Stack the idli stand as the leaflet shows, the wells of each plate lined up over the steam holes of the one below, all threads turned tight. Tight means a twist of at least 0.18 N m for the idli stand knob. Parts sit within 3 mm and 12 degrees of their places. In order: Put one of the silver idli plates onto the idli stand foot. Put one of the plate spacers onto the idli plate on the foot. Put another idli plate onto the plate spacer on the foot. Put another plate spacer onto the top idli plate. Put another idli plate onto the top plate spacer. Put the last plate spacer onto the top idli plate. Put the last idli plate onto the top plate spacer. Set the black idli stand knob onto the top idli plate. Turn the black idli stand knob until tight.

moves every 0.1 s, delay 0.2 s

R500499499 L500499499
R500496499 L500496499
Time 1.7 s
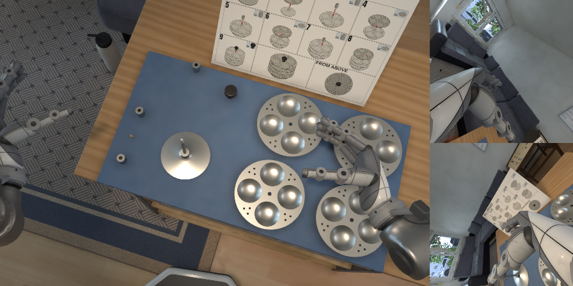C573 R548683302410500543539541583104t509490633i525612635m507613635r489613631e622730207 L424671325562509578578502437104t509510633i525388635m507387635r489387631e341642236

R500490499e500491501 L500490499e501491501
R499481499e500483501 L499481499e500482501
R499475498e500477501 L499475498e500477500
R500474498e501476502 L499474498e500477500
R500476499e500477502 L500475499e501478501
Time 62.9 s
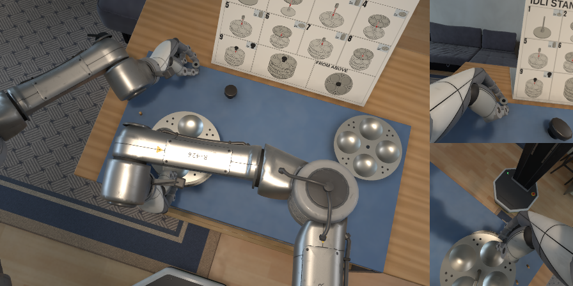C573 R477734299526569567491571430000t519549629i522561633m509561631r489543571e545673276 L489751377564577501502499400005t516465634i517435635m507452576r489456568e385693305

Ri501500500 Lt500495499i501505499m500500497r500499497
R500499497i499501500m501501500 L501497498t500496499i501503499m500500497
R497499490t500501500 L500489496t500497499m500500499
R495499482t500500499 L500478493t500498499i500502499m499500501r500500501
R493496477500499500500t500501499m500499500 L499469485500501500500i500501500m499501503r500500503
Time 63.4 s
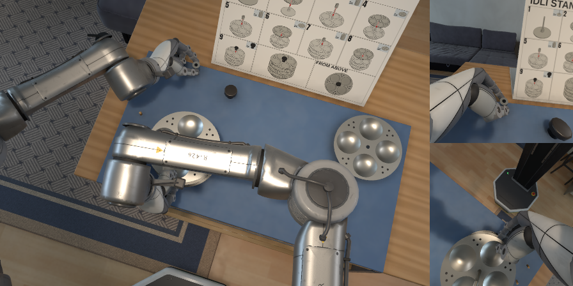C573 R477734299526569568491571430000t518546630i523563634m509562631r489543571e545673276 L489751377564577501502499400006t516466634i517434635m507452571r489455563e385693305

R496492478500497500500t500500499i500501500 L499465477500503500500t500494499i500504499
R514491485499492499500t499494502i501502500m499500501 L498463469500504500500t500490498i501509498m500500499r500500499
R534492494499488499500t498491504i502504502m498502503 L498462464500504500500t500490498i501511497m500499497r500499497
R548496501499486499500t498491504m499503503 L498463460500504501500t500492498i501510498m500500497
R554499505499486498500t499494502i502502501m499503502 L498466458499505501500t500494498i501507498m500499498r500499498
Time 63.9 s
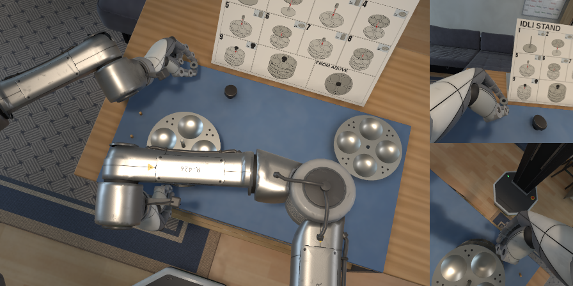C573 R476732290522569569496571430002t518545630i523563633m509563632r489543571e545672276 L487736368565576500500500400005t516465634i517434635m507453573r489455565e378685304

R555501506499485498500t499497501i501500500 L496472454499505500500t500496499i501505499
R555501507499485498500 L495478451499505500500t500497499i501503499m500500501r500501501
R557501507499485498500t500499501m500501501 L495482448499505500500t499497499i500502499m500501503r500501503
R558500507500484498500t500499500 L495484448499504500500t500498499i500502499m500501504r500501504
R558501506500484498500 L496487451499504500500t500498500m500500504r500501503
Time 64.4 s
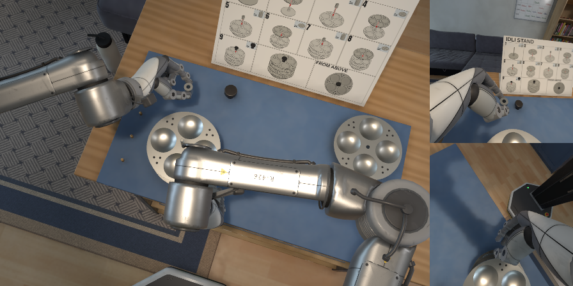C573 R503732293504570572517570431016t516535634i525567635m507566635r489543571e575668266 L485720345564577495493500400006t516466634i517435636m507452570r489454562e367676300

R556501506499485498500 L497491455500504501500t499498500i500502500m500500504r500501503
R546501506499488498500i500501500 L497495463t500495499i501504499m500500502r500500501
R533500504500491498500 L497500471t500496499
R517500502 L498501484499501500500t500496499m500500499
L499500494t500497499i500503499
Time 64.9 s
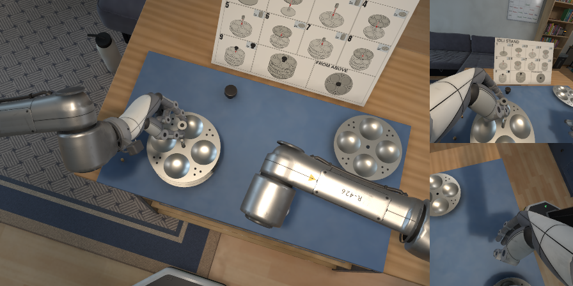C573 R532732297486571570538569438017t516534634i525567635m507567636r489543571e601664245 L483714321564577492488500401006t516466634i517434636m507453576r489456567e360673296

R500499500500500500500 Lt500497500i500502500m500500501r500500501
Lt500498500
Li500502500m500500502
L501499498t500498499r500501501
L501500499t500498499m500500501
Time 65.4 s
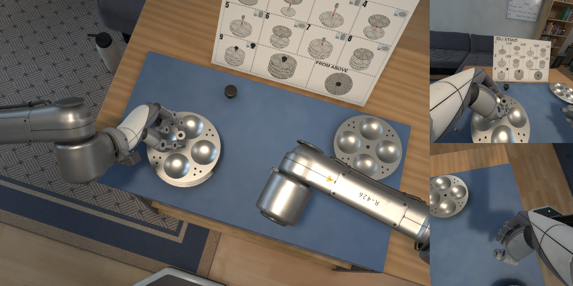C573 R536733297484571569541568440017t516534634i525567635m507567636r489543571e604663241 L482715317564577491487499401006t516466635i517434636m507453576r489456568e360673295

L501502499t500498499m500500501r500500501
L501504499r500500501
L501504499t500498500m500500501
L500504499t500498500i500502499
L500505499t500498500
